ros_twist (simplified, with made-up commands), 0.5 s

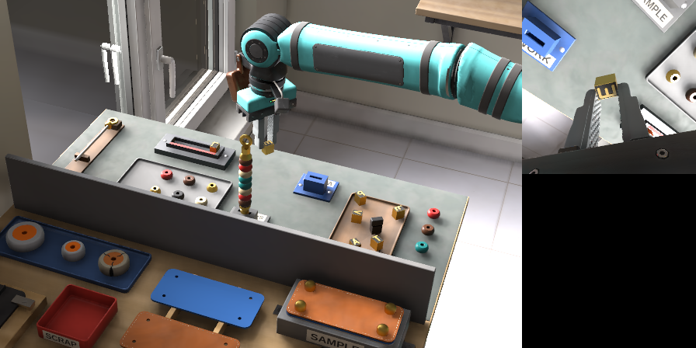R 767 -29 123, -1 0 -100, 50 86 0, 19. Base. Camera 137 1263 1127, 35 -71 -60, -89 -46 3

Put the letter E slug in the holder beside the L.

twist: {linear: {x: 0.240, y: -0.054, z: -0.065}, angular: {x: 0.01, y: -0.01, z: 0.92}}
gripper: {position: 0.011}
cmd_vel: {linear: {x: 0.000, y: 0.000}, angular: {z: 0.000}}
